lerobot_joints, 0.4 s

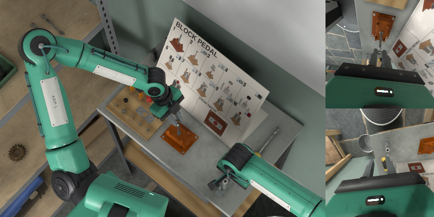R joints 112 34 -101 128 -74 80 -90, 408 -91 183, -1 0 -100, 0 100 0, 35. L joints -38 135 31 127 129 -40 135, 455 190 159, 0 -38 -93, 100 0 0, 15. Torso joints 605. Base. Camera -24 -319 1857, 26 31 -91, 65 -75 -7
{"right_j1.pos": 112.4, "right_j2.pos": 33.8, "right_j3.pos": -101.5, "right_j4.pos": 127.5, "right_j5.pos": -74.1, "right_j6.pos": 80.0, "right_j7.pos": -89.6, "right_grip.pos": 32, "left_j1.pos": -38.0, "left_j2.pos": 134.9, "left_j3.pos": 30.9, "left_j4.pos": 126.8, "left_j5.pos": 128.6, "left_j6.pos": -40.5, "left_j7.pos": 135.3, "left_grip.pos": 13, "t1.pos": 604.6, "forward.pos": 0.0, "left.pos": 0.0, "turn_left.pos": 0.0}

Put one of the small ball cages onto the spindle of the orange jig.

{"right_j1.pos": 112.4, "right_j2.pos": 33.9, "right_j3.pos": -101.5, "right_j4.pos": 127.6, "right_j5.pos": -74.1, "right_j6.pos": 80.0, "right_j7.pos": -89.6, "right_grip.pos": 32, "left_j1.pos": -39.5, "left_j2.pos": 135.4, "left_j3.pos": 30.1, "left_j4.pos": 126.9, "left_j5.pos": 127.3, "left_j6.pos": -38.5, "left_j7.pos": 135.4, "left_grip.pos": 0, "t1.pos": 604.7, "forward.pos": 0.2, "left.pos": 0.1, "turn_left.pos": 0.0}
